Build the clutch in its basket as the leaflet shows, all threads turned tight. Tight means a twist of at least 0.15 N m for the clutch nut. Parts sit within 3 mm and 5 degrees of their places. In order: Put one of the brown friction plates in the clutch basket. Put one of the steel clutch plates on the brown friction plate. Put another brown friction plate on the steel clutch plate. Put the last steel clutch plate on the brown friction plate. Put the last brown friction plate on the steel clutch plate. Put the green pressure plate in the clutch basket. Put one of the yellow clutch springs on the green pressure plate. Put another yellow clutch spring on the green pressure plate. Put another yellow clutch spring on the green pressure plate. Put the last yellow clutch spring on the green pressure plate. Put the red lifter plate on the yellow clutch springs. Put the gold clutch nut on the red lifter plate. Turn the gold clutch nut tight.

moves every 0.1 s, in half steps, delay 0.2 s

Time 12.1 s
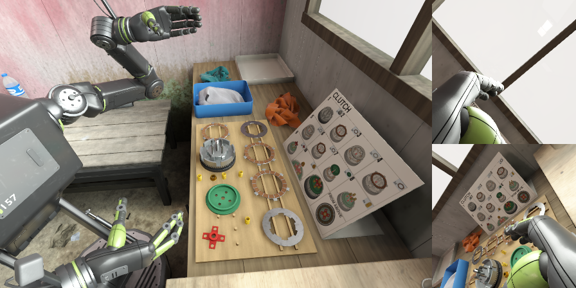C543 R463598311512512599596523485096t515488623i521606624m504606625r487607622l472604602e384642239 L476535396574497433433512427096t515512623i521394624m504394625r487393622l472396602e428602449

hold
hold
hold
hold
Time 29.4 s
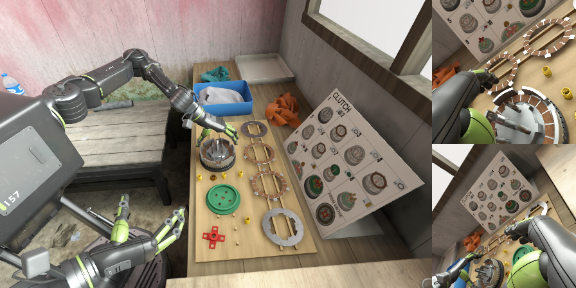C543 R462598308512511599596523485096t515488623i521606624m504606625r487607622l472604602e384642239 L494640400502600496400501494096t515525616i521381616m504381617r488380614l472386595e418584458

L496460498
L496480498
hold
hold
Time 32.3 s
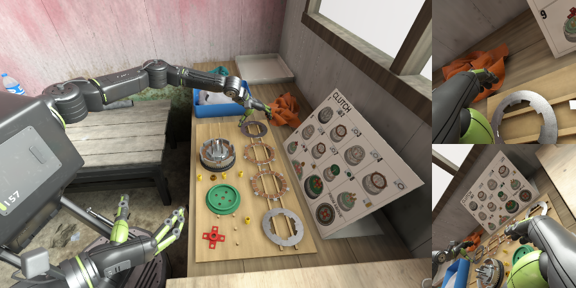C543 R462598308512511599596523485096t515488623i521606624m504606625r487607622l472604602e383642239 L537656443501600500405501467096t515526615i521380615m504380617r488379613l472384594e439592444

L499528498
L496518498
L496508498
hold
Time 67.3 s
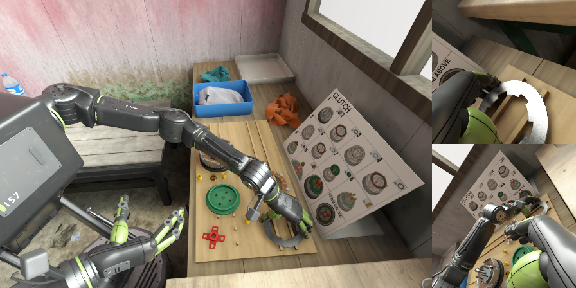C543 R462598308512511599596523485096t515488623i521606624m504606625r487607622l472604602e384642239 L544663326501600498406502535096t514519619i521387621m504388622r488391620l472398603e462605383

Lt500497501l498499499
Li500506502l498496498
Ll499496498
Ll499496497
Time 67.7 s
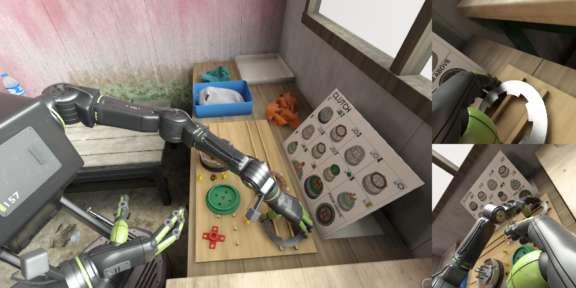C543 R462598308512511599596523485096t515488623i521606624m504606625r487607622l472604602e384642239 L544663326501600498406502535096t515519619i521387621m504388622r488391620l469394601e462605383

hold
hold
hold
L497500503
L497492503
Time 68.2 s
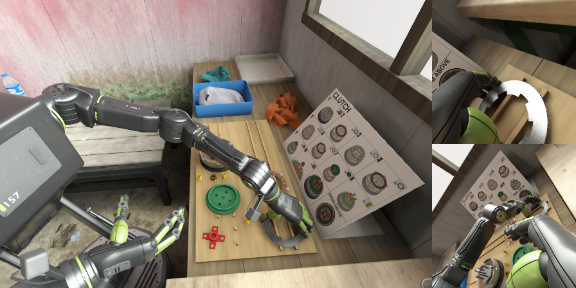C543 R462598308512511599596523485096t515488623i521606624m504606625r487607622l472604602e384642239 L544663326501600499406501535096t515519619i521387620m504388622r488391620l468392599e462605383

L497482503l499496497e504486505
L496476501
L497480500l499496497
L497490500l499497498
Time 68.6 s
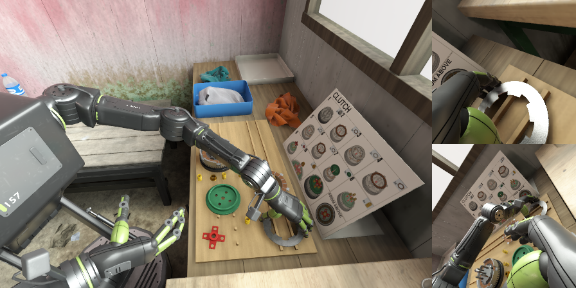C543 R462599308512511599596523485096t515488623i521606624m504606625r487607622l472604602e384642239 L544661326500600499406501535096t515519619i521388621m504388622r488391620l468389597e463603384

hold
Ll499498498
L498498501
L498504501
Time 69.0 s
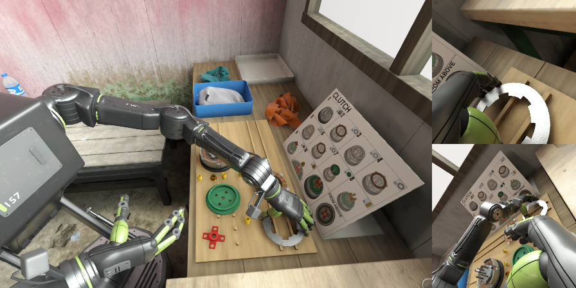C543 R462598308512511599596523485096t515488623i521606624m504606625r487607622l472604602e384642239 L544660326500600499406501535096t515519619i521388621m504388622r488391620l467386595e463602384

L496512501
hold
L497502500
hold
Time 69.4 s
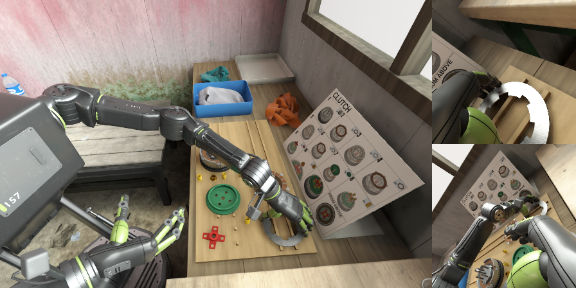C543 R462598308512511599596523485096t515488623i521606624m504606625r487607622l472604602e384642239 L544662326500600499406501535096t515519619i521388621m504388622r488391620l466385594e463603384

hold
Lt500498501i500504502l500501501
Lt500499500i500501500m500501500l500500501
Lt500501499i500499499m500499499r500499499l500499499
Lt500503498i500496497m500496497r500496498l499497497
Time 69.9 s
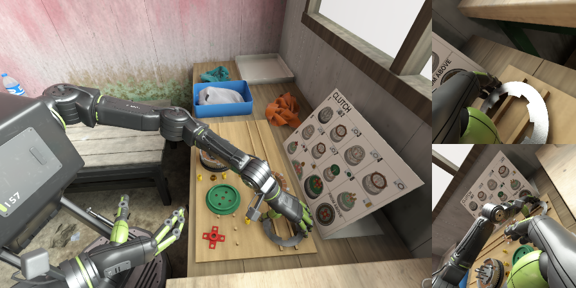C543 R462598308512511599596523485096t515488623i521606624m504606625r487607622l472604602e384642239 L544662326500600499406501535096t515520619i521388621m504388622r488391620l466385594e463603384

Lt504505497i500494496m500494496r500494497l498494494
Lt500507496i500493495m500493496r500491494l500491491
Lt497504497r500492494l504497497
Lt498501498l505502501
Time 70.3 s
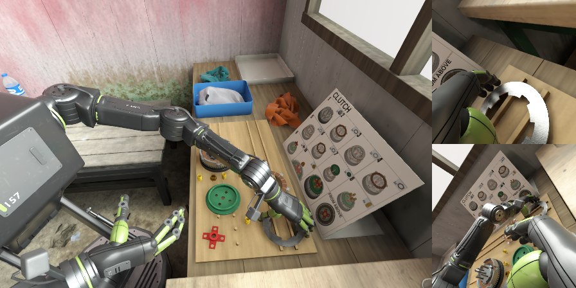C543 R462598308512511599596523485096t515488623i521606624m504606625r487607622l472604602e384642239 L544662326500600499406501535096t516526615i521381616m504381618r487384616l466379588e463603384

L497494500r500497498l505504504
L497480500t501500500
L498464501
L497458503
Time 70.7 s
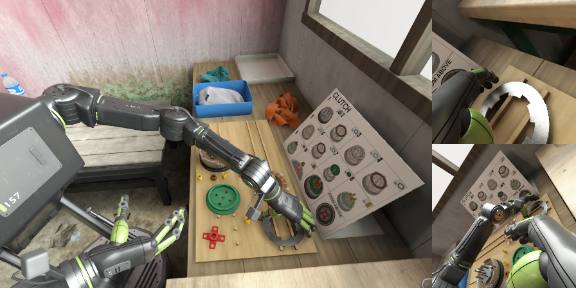C543 R462598308512511599596523485096t515488623i521606624m504606625r487607622l472604602e384642239 L544661326500600499406501535096t515524615i521380615m504380617r487380613l471384593e463603384

L496460501
L497476500
hold
hold
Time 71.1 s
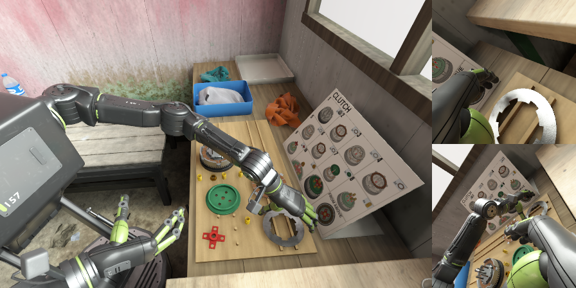C543 R462598308512511599596523485096t515488623i521606624m504606625r487607622l472604602e384642239 L544654326500600499406501535096t515527615i521380615m504380617r487379613l472383593e463600386

L497494500499486498500
L497494500499472498500
L500494500500466500500
L499494498500466500500
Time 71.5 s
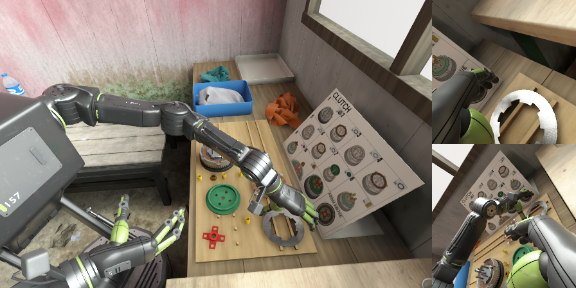C543 R462598308512511599596523485096t515488623i521606624m504606625r487607622l472604602e384642239 L544653326501600499403501525096t515527615i521380615m504380617r487379613l472383593e463600385

L499494498500466500500
L497496500500468500500
L497496500500468500500
L498496501500470500500
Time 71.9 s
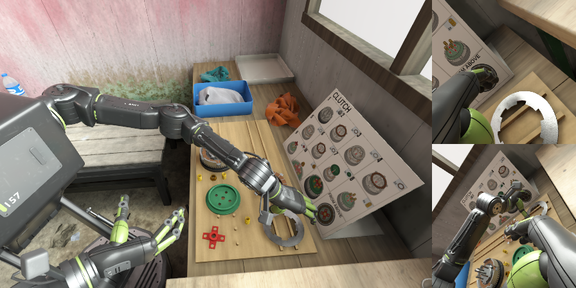C543 R462598308512511599596523485096t515488623i521606624m504606625r487607622l472604602e384642239 L545653326501600499400501499096t515527615i521380615m504380617r487379613l472383593e463599380

L497496500500482500500
L497496500
hold
hold
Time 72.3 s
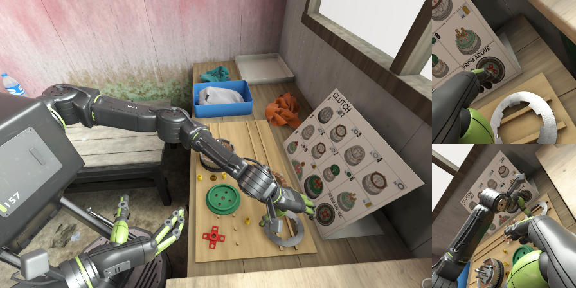C543 R462598308512511599596523485096t515488623i521606624m504606625r487607622l472604602e384642239 L545652326501600499401501485096t515527615i521380615m504380617r487379613l472383593e463598376

hold
hold
L498498501
L497500503
Le502494496
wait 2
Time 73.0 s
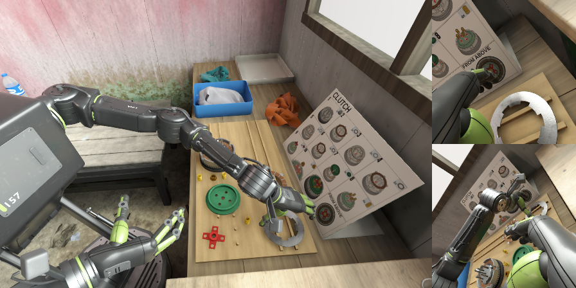C543 R462598308512511599596523485096t515488623i521606624m504606625r487607622l472604602e384642239 L545653326501600499401501485096t515527615i521380615m504380617r487379613l472383593e463598376

hold
L497516503501498502500
L497532503
L497536500
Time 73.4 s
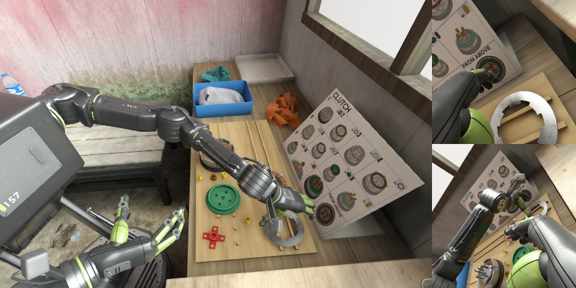C543 R462598308512511599596523485096t515488623i521606624m504606625r487607622l472604602e384642239 L545656326500600500401500484096t515527615i521380615m504380617r487379613l472383593e463598375

L497532500502500499500
L496524501
L496516501
L497508500
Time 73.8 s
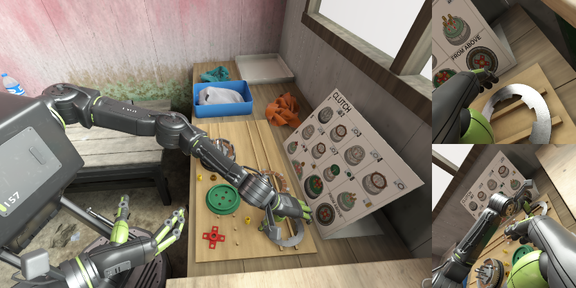C543 R462598308512511599596523485096t515488623i521606624m504606625r487607622l472604602e384642239 L545662326500600500401500484096t515527615i521380615m504380617r487379613l472383593e462602373

L498502501
hold
hold
Lt500497502i500504503m500505503r500504503l500505505
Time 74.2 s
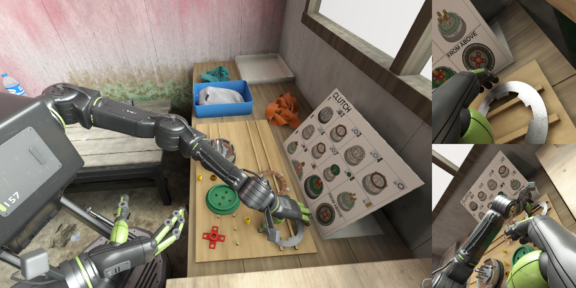C543 R462598308512511599596523485096t515488623i521606624m504606625r487607622l472604602e384642239 L545663326500600500401500484096t515527615i521380615m504380617r487379613l472383593e462602372

Lt500495503
Li500505503m500505503r500505503l500505504
Li500505503m500505503r500505503l500503502
Lt500498501i500505503r500504503
Lt500502500l500501501
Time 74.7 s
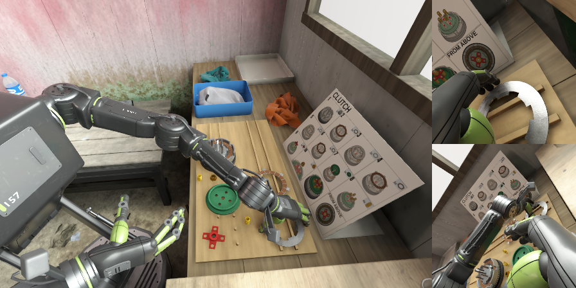C543 R462598308512511599596523485096t515488623i521606624m504606625r487607622l472604602e384642239 L545663326500600500401500484096t515522617i521385618m504386620r487385616l472389598e462602372

Lt500499499i500499499m500499499r500504502l500502502
Lt500495501i500501499m500500499
Lt500490504i500505502m500503501r500500499l500501500
Lt500490504r500503502l500503502
